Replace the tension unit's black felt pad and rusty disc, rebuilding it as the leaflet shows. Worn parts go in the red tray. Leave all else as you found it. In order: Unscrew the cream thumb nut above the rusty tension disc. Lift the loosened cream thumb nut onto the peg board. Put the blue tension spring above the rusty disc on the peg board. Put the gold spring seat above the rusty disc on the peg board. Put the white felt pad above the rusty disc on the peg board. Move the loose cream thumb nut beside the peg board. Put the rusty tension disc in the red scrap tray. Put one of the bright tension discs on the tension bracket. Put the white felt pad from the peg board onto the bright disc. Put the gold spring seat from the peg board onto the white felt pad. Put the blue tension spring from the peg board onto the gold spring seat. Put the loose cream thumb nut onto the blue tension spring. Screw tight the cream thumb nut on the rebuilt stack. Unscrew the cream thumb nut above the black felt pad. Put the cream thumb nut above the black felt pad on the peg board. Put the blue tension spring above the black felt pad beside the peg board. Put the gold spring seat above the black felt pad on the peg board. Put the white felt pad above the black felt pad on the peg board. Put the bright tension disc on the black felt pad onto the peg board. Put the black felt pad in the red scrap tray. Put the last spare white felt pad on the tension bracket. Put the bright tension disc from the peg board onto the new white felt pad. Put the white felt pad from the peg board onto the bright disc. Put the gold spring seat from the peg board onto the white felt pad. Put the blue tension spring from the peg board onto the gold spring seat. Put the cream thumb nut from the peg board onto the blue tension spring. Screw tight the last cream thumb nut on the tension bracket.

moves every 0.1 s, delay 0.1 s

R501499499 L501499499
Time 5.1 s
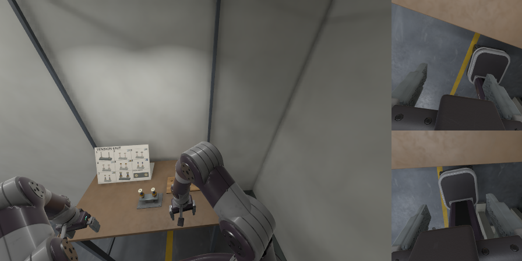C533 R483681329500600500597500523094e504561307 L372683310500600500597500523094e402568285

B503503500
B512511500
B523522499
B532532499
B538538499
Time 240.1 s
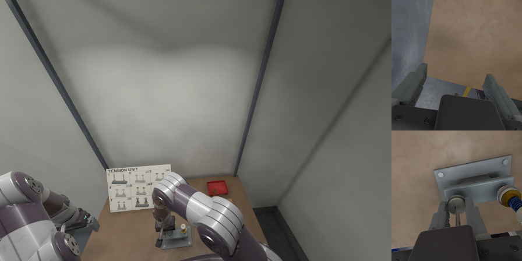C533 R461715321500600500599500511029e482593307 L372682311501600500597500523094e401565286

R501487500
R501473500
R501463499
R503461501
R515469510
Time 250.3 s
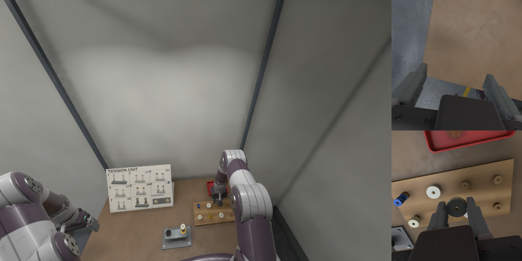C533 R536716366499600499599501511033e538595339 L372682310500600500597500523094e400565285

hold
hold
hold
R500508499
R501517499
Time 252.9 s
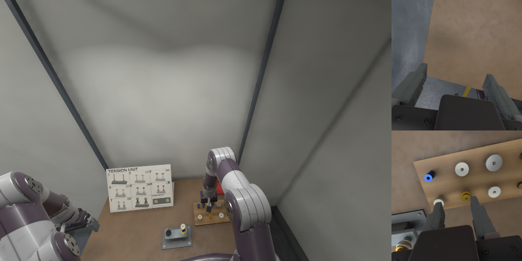C533 R516709354500600501599500511044e524587333 L372682310501600500597500523094e400565285

R455482473
R454484472
R454486471
R453488471
R453492472
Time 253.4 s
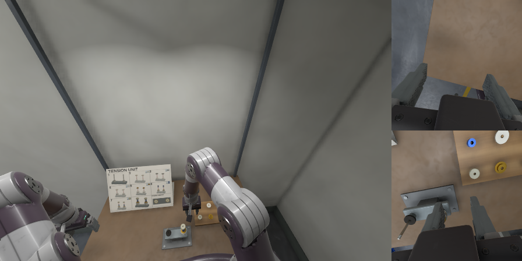C533 R491700339500600501599500511044e507578321 L372682310501600500597500523094e400565286

R453495472
R452499471
R454502472
R463504477
R474505483
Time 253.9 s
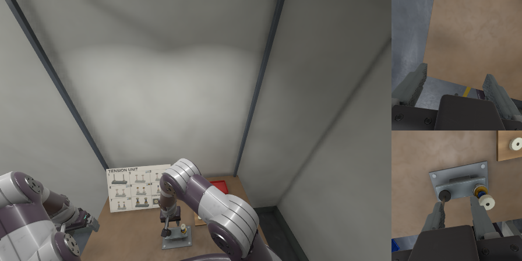C533 R467699324500600500599500511044e491578308 L372682311501600500597500523094e401565286

R486503491
hold
R501500499500500500500
hold
hold
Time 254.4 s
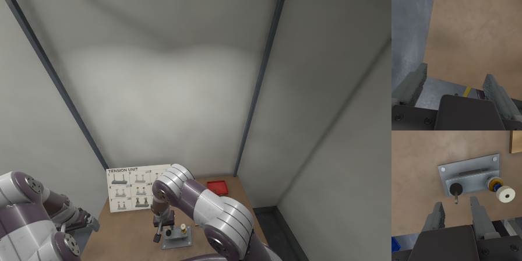C533 R461700321500600500599500511044e486580305 L372682311500600500597500523094e401565286

R501510499
R501522499
R501531500
R501533500
R502528499
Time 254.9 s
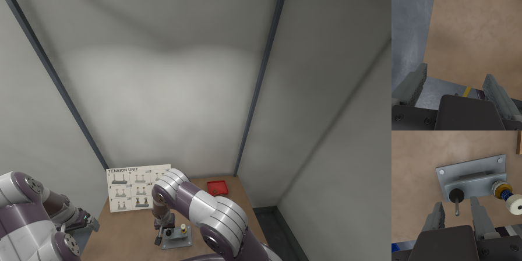C533 R461711321501600500599499511044e484587307 L372682311500600500597500523094e401565286

R502519499
R502509499
R501502499
hold
R501499499500500501479
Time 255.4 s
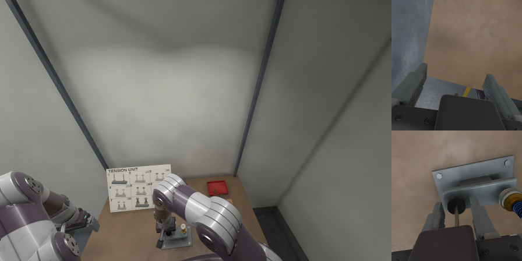C533 R461718321500600500599500511044e482595308 L372682310501600500597500523094e401565286

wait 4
R501499500500500500493
R501499500500500500504
hold
hold
hold
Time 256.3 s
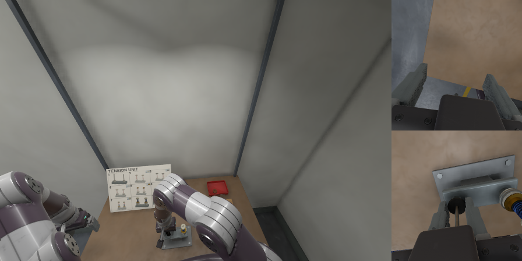C533 R461718321500600500599500511029e482595308 L372682311501600500597500523094e401565286

hold
R501485499
R501469499
R502456499
R504454502
R518466514
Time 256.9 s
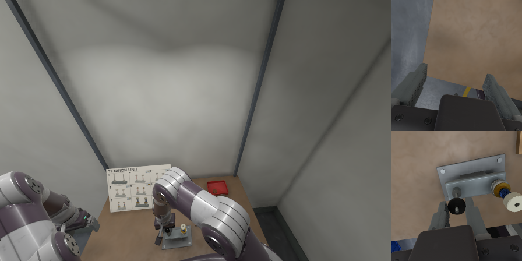C533 R462704321499600500599501511029e485585306 L372682310501600500597499523094e401565286

R534482527
R543495534
R546502536
R546506536
R545508536
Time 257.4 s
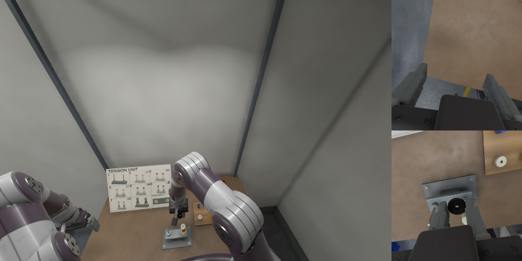C533 R479698337499600499599501511029e498577314 L372682310501600500597500523094e401565285

R545509536
R545510536
R545511536
R546512536
R546513536
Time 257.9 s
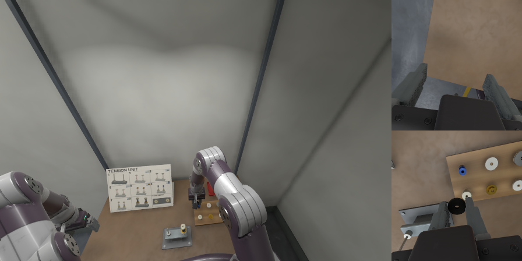C533 R502704357499600499599501511029e513583328 L372682310501600500597500523094e400565286

R545513536
R544513535
R544513536
R545515536
R545515536
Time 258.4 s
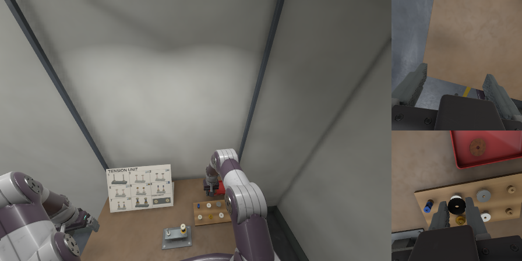C533 R525711376499600499599501511029e529594339 L372682310501600500597500523094e400565285

R544516536
R542516534
R535513527
R526509519
R514505510
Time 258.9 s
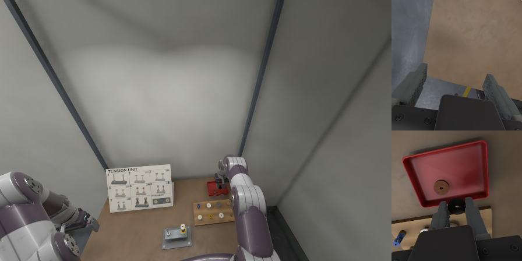C533 R545719393500600499599500511029e543611344 L372682310500600500597500523094e400565285

R505502503
hold
hold
R500510500
R501520501
